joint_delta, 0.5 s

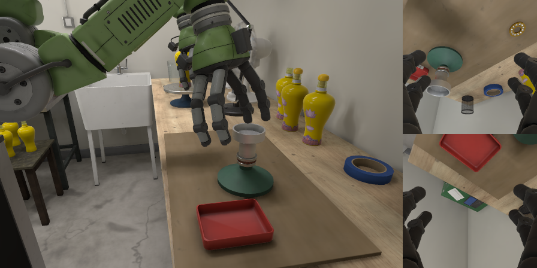R joints -11 -29 93 63 93 156 72, 482 -195 1127, 23 -26 -94, 75 66 0, 108, tips 18 -62 147, 18 62 147, -18 62 147, -18 -62 147. L joints 5 -28 90 67 132 154 -16, 489 166 1128, 24 -24 -94, 71 71 0, 108, tips 18 62 147, 18 -62 147, -18 -62 147, -18 62 147. Torso joints 807. Base. Camera 364 -567 1274, 15 91 -39, 99 -16 0

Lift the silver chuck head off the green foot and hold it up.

R467536429548615426414481t500505500i500487500m500487500r500513500 L500500500500500500500469t500487499i500521495m500521495r500479495 B500500500
